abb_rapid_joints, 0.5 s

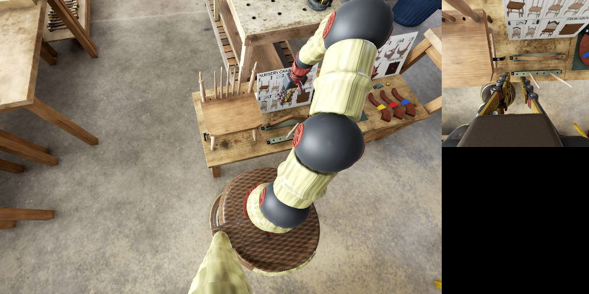R joints 30 26 36 83 1 35 -31, 543 -290 377, 0 1 -100, 0 -100 -1, 24. Torso joints 330. Base. Camera 33 175 1236, 35 -8 -93, -23 -97 0
MoveAbsJ [29.9,25.7,36.0,83.3,1.2,34.8,-31.0], vmax, fine, tool0;
g_MoveTo 23.9;
Set_torso [330.4];
Set_base [0.0,0.0,0.0];

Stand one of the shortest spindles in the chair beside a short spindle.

MoveAbsJ [40.1,30.7,38.6,81.6,0.6,28.8,-40.8], vmax, fine, tool0;
g_MoveTo 24.5;
